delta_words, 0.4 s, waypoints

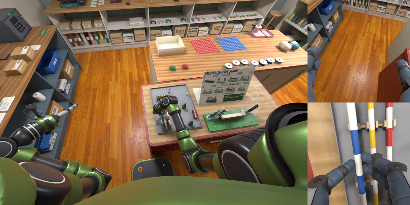R 47 845 408, 7 98 17, 99 -9 14, 7, tips 0 -13 145, 12 11 147, -12 12 147. L -455 496 252, -27 58 77, 95 0 33, 126, tips 0 75 145, 12 -74 147, -12 -74 147. Base. Camera 904, 0 86 51, 100 0 0

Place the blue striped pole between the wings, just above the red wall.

R right 140 up 69 near 33 tipaway 1 cw 20 tipleft 1 close 7t500508497i500492497m500495499 L right 0 B500500500
